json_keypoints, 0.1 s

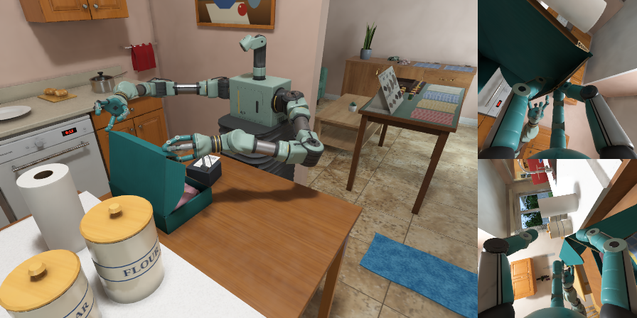R 733 -197 313, 72 67 -19, -53 35 -77, 69, tips 0 -43 146, 37 21 146, -37 21 146. L 706 119 277, 80 -60 1, 52 70 50, 3, tips 0 7 146, 13 -6 147, -7 -1 147. Base. Camera 1183 840 710, -66 -56 -50, -64 77 -1
{"right": {"points": [646.8, -277.0, 335.8, 756.8, -212.6, 347.2, 709.7, -181.4, 278.4], "thumb": [0.0, -43.0, 146.5], "index": [36.7, 20.9, 146.4], "middle": [-36.7, 20.9, 146.3]}, "left": {"points": [610.0, 191.2, 275.6, 712.1, 127.3, 282.2, 700.3, 111.5, 270.9], "thumb": [0.0, 6.8, 146.3], "index": [13.1, -6.2, 146.8], "middle": [-6.7, -1.4, 147.0]}, "base": [0.0, 0.0, 0.000]}

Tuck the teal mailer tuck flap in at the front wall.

{"right": {"points": [644.2, -260.7, 326.8, 755.3, -197.7, 337.6, 709.7, -168.9, 265.9], "thumb": [0.0, -43.8, 146.5], "index": [37.0, 21.0, 146.5], "middle": [-37.1, 21.1, 146.4]}, "left": {"points": [614.1, 191.2, 265.8, 716.3, 127.3, 267.8, 705.2, 112.7, 257.7], "thumb": [0.0, -6.3, 138.6], "index": [-3.5, 2.2, 137.1], "middle": [12.4, 7.2, 134.7]}, "base": [0.1, 0.0, 0.000]}
